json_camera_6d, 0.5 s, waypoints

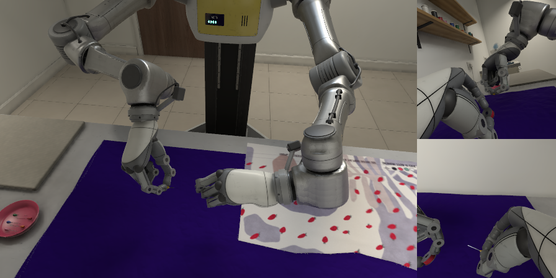R -93 102 593, 42 78 46, -50 62 -60, 0, tips 19 44 123, 20 58 124, 7 48 69, -11 45 62. L -1 113 586, -59 36 72, 81 22 55, 7, tips 17 -34 122, 18 -67 124, 7 -48 72, -11 -45 63. Camera 569, 0 -74 -67
{"right": {"position": [-0.093, 0.102, 0.593], "rotation": [0.758, -0.028, -0.651, -0.496, 0.623, -0.605], "gripper": 0.000, "thumb": [0.019, 0.044, 0.123], "index": [0.020, 0.058, 0.124], "middle": [0.007, 0.048, 0.069], "ring": [-0.011, 0.045, 0.062]}, "left": {"position": [-0.001, 0.113, 0.586], "rotation": [-0.042, -0.907, 0.420, 0.806, 0.217, 0.550], "gripper": 0.007, "thumb": [0.017, -0.034, 0.122], "index": [0.018, -0.067, 0.124], "middle": [0.007, -0.048, 0.072], "ring": [-0.011, -0.045, 0.063]}}

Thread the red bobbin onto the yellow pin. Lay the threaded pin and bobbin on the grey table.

{"right": {"position": [-0.093, 0.102, 0.593], "rotation": [0.758, -0.028, -0.651, -0.496, 0.623, -0.605], "gripper": 0.000, "thumb": [0.021, 0.050, 0.120], "index": [0.021, 0.053, 0.122], "middle": [0.007, 0.048, 0.069], "ring": [-0.011, 0.046, 0.062]}, "left": {"position": [-0.022, 0.104, 0.559], "rotation": [-0.023, -0.977, 0.214, 0.599, 0.158, 0.785], "gripper": 0.000, "thumb": [0.016, -0.037, 0.121], "index": [0.019, -0.063, 0.122], "middle": [0.007, -0.048, 0.072], "ring": [-0.011, -0.045, 0.063]}}
